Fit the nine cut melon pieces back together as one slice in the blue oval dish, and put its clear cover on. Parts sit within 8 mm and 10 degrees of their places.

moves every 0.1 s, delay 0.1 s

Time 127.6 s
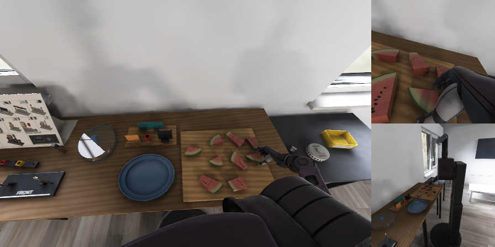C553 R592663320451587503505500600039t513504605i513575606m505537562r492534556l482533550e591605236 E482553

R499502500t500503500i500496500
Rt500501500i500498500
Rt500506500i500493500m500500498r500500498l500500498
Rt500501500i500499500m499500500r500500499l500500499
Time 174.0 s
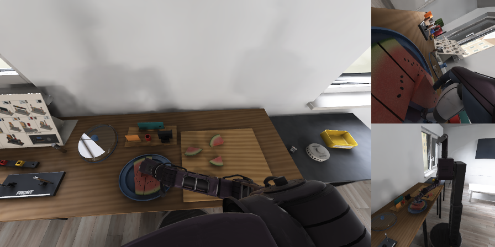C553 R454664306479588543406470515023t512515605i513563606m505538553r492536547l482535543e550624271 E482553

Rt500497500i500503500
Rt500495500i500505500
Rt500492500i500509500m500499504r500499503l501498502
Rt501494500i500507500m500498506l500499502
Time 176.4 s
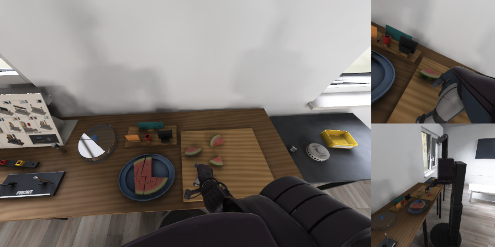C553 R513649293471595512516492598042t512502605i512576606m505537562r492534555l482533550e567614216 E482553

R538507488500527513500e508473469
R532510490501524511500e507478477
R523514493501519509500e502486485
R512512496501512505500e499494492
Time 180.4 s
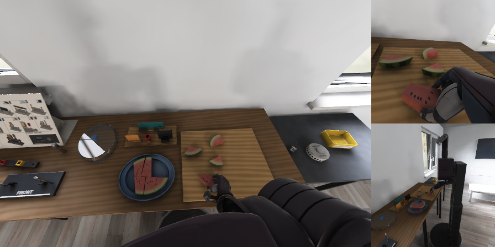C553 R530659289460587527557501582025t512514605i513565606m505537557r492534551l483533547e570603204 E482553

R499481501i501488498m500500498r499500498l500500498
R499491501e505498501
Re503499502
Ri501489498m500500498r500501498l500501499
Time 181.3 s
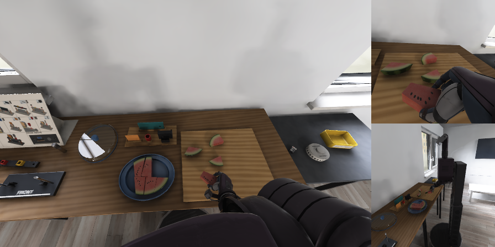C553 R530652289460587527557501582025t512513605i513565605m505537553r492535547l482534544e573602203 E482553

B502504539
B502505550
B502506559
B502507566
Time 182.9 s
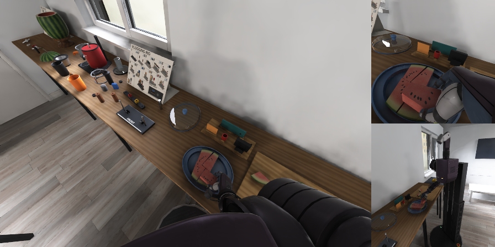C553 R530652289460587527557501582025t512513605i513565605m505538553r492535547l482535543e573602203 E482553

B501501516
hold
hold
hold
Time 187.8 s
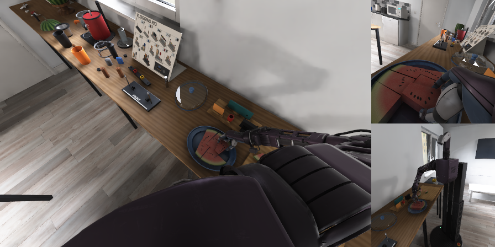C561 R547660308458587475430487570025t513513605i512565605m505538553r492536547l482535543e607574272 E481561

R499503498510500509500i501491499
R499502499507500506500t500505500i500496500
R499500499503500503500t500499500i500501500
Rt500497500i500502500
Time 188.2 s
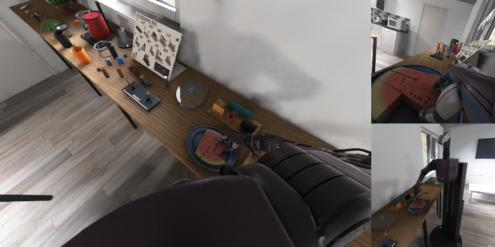C561 R547662308449585486432471568026t513513605i512565605m505538553r492536547l482535543e606582262 E481561

Rt500496500i500504500
Rt500492500i500509500m500499503r500499502l500499502
Ri500507500m500499506r500497503l501499504
Rt500496500m500499506r500499505l500500503
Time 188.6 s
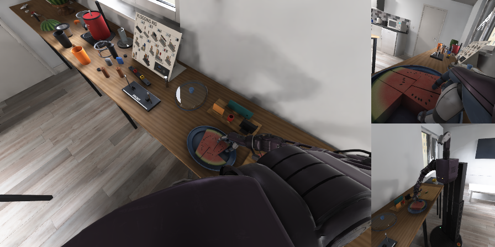C561 R547661308449585486432471568035t513507605i512572606m505537555r492535548l482534544e606582262 E481561

R499494500m500500505r500499503l500500502
R499475500m500500504r500500502l500500501
R499464500r500500502l500500501
R498474500r500500502l500500501
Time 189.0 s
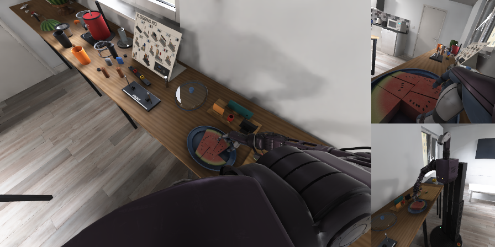C561 R548655308449585486432471568039t513504605i512574605m505537561r492534552l482534547e607579262 E481561

R498490500l500500501
Rr500500502l501499503
hold
hold
B503505500
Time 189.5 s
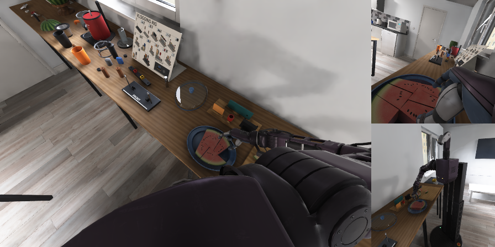C561 R547651308449585486432471568039t513504605i512574605m505537562r492534555l482533550e610572263 E481561

B511517499
B519531499
B524539499
B524540499
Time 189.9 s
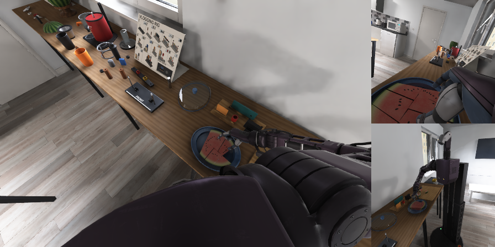C561 R546651308449585486433470568039t513504605i512574605m505537562r492534555l482533550e610572263 E481561

B520532499
B511518499
hold
hold
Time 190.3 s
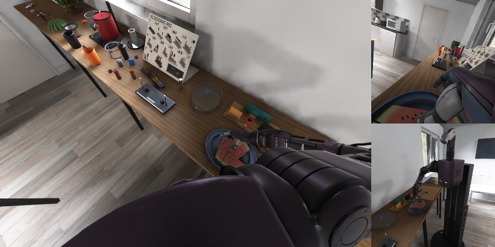C561 R549650308449585486432471568039t513504605i512574605m505537562r492534555l482533550e613572262 E481561

hold
hold
hold
hold
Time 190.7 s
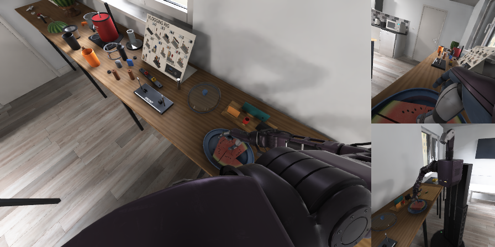C561 R547651308449585486432470568039t513504605i512574605m505537562r492534555l482533550e609572263 E481561

hold
hold
R510492497499493499500t500499500i500502500
R521485493498486498500
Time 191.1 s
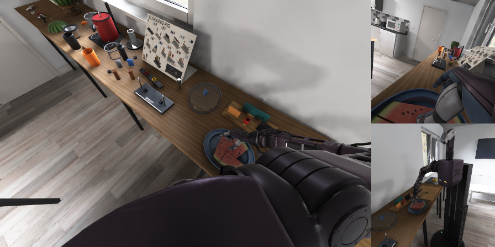C561 R548650308449585485432471567039t513504605i512574605m505537562r492534555l482533550e609572263 E481561

R535486487498478497500
R547491481497472496500
R554495477497469496500
R554497475497469495500
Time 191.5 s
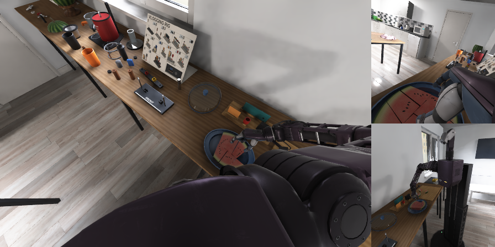C561 R564646301461586468412476542040t513503605i512576605m505537562r492534555l482533550e611561271 E481561

R553498473498469495500
R553498470498469494500e496495512
R552498467499469494500e497492513
R551498465499468494500
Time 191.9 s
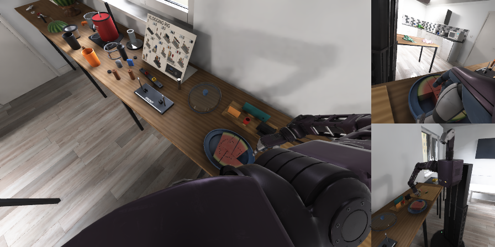C561 R587645290484587454401483502040t513503605i512576605m505537562r492534555l482533550e609558277 E481561

R550499463500468494500e497489512
R549499461501468494500e496485515
R545499458501469494500
R543499456502468494500
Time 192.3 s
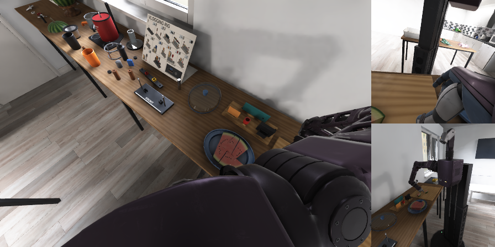C561 R609646275511588454409490459040t513503605i512576605m505537562r492534555l482533550e607553283 E481561

R542503454502468495500
R539508455502470496500
R528515463503475497500
R516519476503481497500
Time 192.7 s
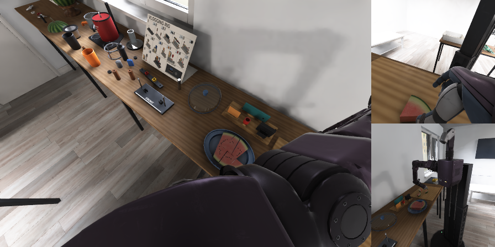C561 R627648258534588466434497425040t513503605i512576605m505537562r492534555l482533550e606549287 E481561

R506515489502489498500
hold
hold
R498499500
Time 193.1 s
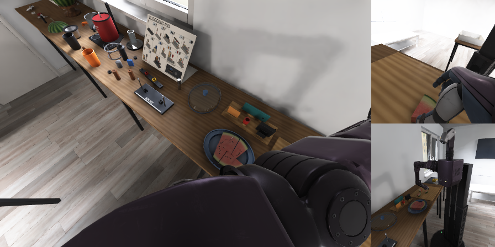C561 R630653254540588473444500417040t513503605i512576605m505537562r492534555l482533550e607552283 E481561

hold
R499505499
R499516499499500500500
R498521499
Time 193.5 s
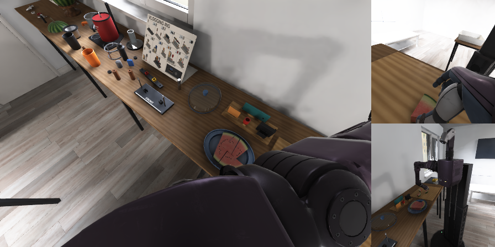C561 R630655254540588473444500417040t513503605i512576605m505537562r492534555l482533550e608553282 E481561

R499519499
R498513500t500503500i500496500
R498508501
R498504501t500503500i500496500
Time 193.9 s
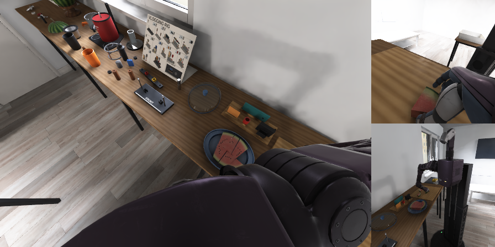C561 R629662254540587472444499417038t513505605i512574605m505537562r492534555l482533550e610563270 E481561

Rt500503500i500496500
hold
Rt500503500
Rt500501500i500498500
Rt500506500i501493500m500500499r500500499l500500499
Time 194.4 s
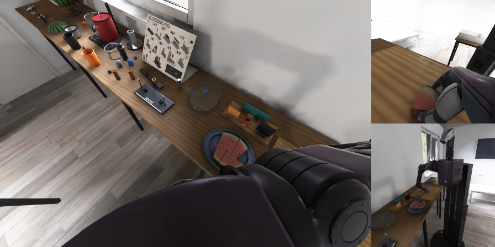C561 R629663254540587472444499417032t513509605i512569605m505537562r492534555l482533550e611564269 E481561

Rt500501500i500498500m500500501r499500500l500500499
Ri500502500r500500501l500500501
Rm500500501r500500501l500500501
R499498500
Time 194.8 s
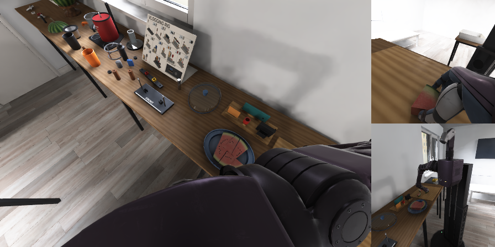C561 R629663254540587472444499417029t513510605i513568606m505537563r492534555l482533550e611564269 E481561

hold
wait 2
Rt500505500i500495500
hold
Rt500505500i500495500
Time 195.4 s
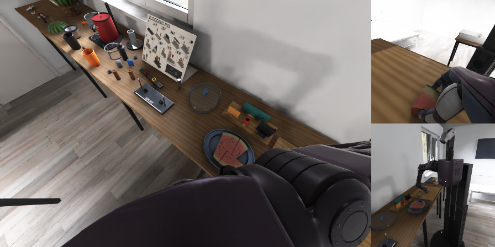C561 R629663254540587472444499417028t513511605i512567606m505537563r492534556l482533550e611564269 E481561

Rt500503499m500500499l500500499
Rt500507499i501492499m500500498r500500498l500500498
Rt501511498i502489498m500500497l501500498
R498498500m500500497r500500497l501500498e499498505
R498495500t501512498i501489498m500500497l501500498
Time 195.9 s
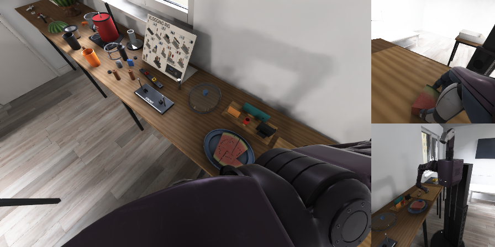C561 R629663254540587472444499417025t512513604i513565605m505537561r492534554l482533549e611564269 E481561

R498484502500501500500m500500497r500500498
R497470503500505500500r500500498l500500498
R491462514500511499500m500500497r500500498l500500498
R482464531500518499500
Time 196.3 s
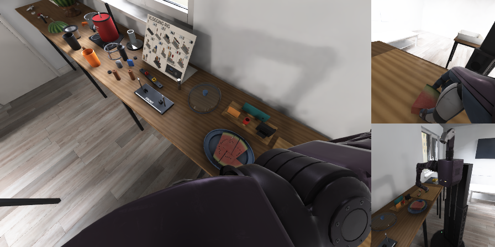C561 R629657254539588472442500419025t513513604i513564605m505537557r492534552l483533547e609556277 E481561

R472473544500523500500m500500498r500500498l500500498
R467485548500524501500t501511499m500500498r500500498
R463494548500525501500
R461498546500525500500e512517477
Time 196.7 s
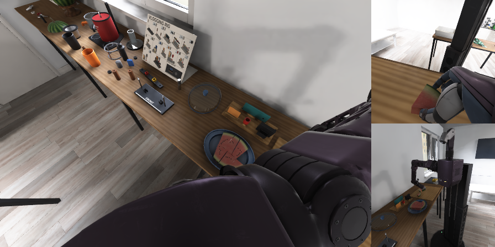C561 R619646269530587462422500438025t513513604i513564605m505537555r492533549l482533544e605547289 E481561

R458499546500525500500m500501499r500501499l500501499e512523473
R456500544501525500500e508527477
R455500541500525500500e503528485
R453499540500524500500e501526488
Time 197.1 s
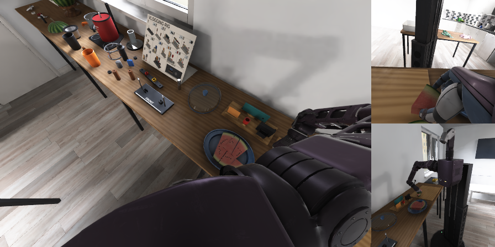C561 R602646287516587454405500468025t513513605i513564605m505538553r492534548l482534543e608554282 E481561

R451500538501524500500r499501499l500501499e499525492
R451500535501524500500
R449500533501525501500
R448500530501525501500
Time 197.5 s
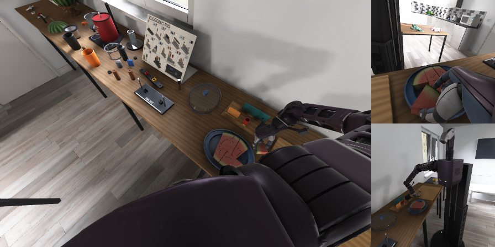C561 R583646303500587451400501502025t513513605i513564605m505538553r491535547l482535543e608564278 E481561

R446500529500525500500
R446501527500524500500
R445505525501525500500
R446510522501525500500
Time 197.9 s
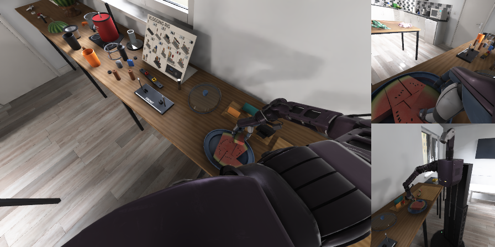C561 R561646315483587454407501535025t513513605i513564605m505538553r491535547l482535542e606570278 E481561

R454515517501522500500
R469520511501517500500
R483519505501511500500
R493511501
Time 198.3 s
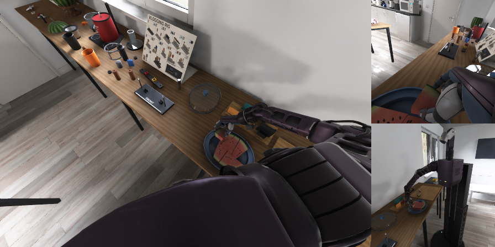C561 R543652322471588461421501562025t513513605i513564605m505538553r491535547l482535542e603579278 E481561

hold
hold
hold
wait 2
R500500499
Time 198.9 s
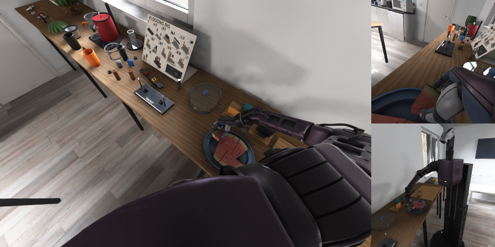C561 R541655323469588463424500565025t513513605i513564605m505538553r491535547l482535542e602581278 E481561

R500501499
hold
hold
hold
R499505499
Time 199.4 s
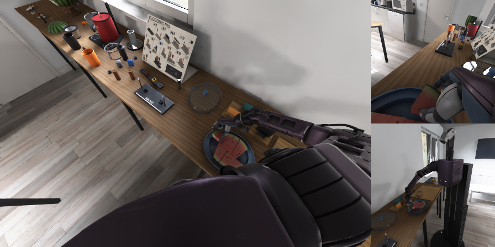C561 R541655323469588463424500565025t513513605i513564605m505538553r491535547l482535542e602581278 E481561

R499510499501500499500
R499513499502500499500
R499512499502500498500
R498509499497500494500
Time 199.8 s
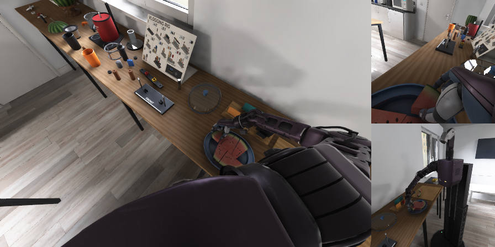C561 R541659322470589465424500565025t513513605i513564605m505538553r491535547l482535542e601583277 E481561

R497506500493500490500
R497504500490500488500
R497504499490500488500
R497503499491500488500
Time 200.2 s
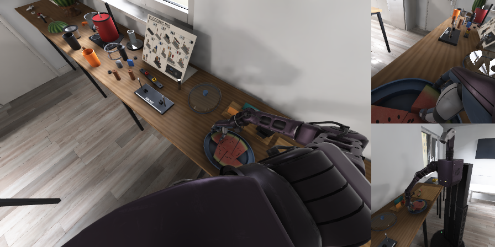C561 R541662322482588456425517564025t513513605i513564605m505538553r491535547l482535542e599584281 E481561

R498503499493500490500t501509499i500492499r500501500
R498501500495500494500t500503500i500497500
R499499499t500499500i500501500r500499500
R499496499t500497500i501503500r500499500
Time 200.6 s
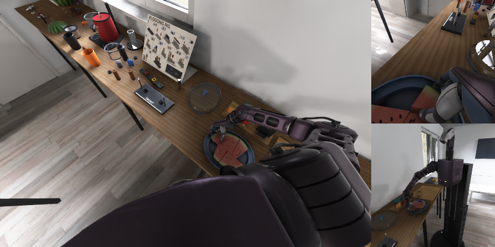C561 R541663321492585448428531562026t512513605i512565605m505538553r491536547l482535542e596585285 E481561

R499495499t500495500i500505500
R499496500t500491500i500508500m500499504r500500503l501498502
R499498500t500494500i500506500m500500505r500499503l500498504
Rm500500505r500499506l500499503
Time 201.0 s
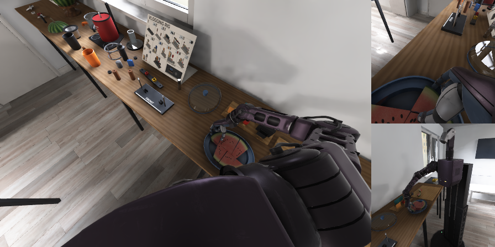C561 R541661321492585448428531562036t512506605i512572605m505537555r491535549l482534544e597584286 E481561

Rm500500505l500500505
Rm500499504
R499490499502498500500m500499503r500500502
R500473499504495500500r500500502
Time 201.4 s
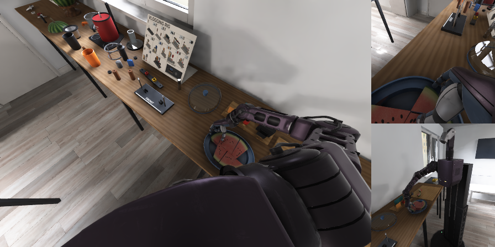C561 R541661321492585448427531562038t512504605i513574605m505537561r491534554l482533549e597584286 E481561

R507458497508490500500t500496500i500505500m500500501l501500501
R519450494512482499500
R533453490514476496500
R546464487513474493500i500501500
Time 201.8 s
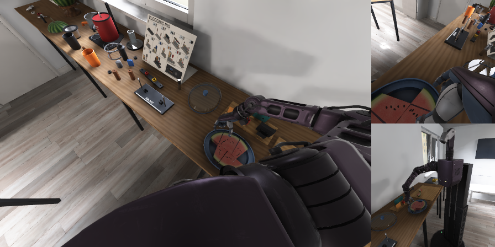C561 R547644320502591460417524551044t512501605i513578605m505536562r492534555l482533550e603571285 E481561

R554477485510474491500
R558488484505474488500
R559494483501473487500
R559497482497474486500
